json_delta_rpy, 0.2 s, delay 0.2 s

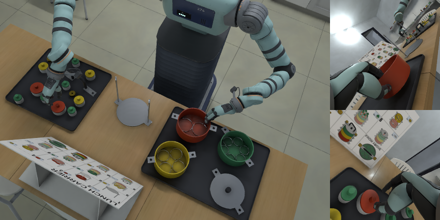R 694 -353 78, 0 0 -100, 98 -21 0, 17, tips 13 19 104, 13 60 105, 5 37 62. L 492 237 54, 38 -33 -86, -65 56 -51, 0, tips 13 -37 101, 17 -46 104, 5 -48 105. Base. Camera 1118 222 1125, -48 -13 -87, -40 91 8

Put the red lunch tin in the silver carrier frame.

{"left": {"position": {"x": -0.2, "y": 0.4, "z": 0.2}}}
